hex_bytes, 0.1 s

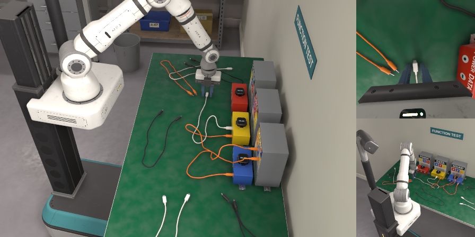R 131 1078 1336, 0 100 0, 99 0 -17, 24. Base. Camera 1090, 0 68 73, 100 0 0

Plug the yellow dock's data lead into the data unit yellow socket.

800800800800800800FF3800800800
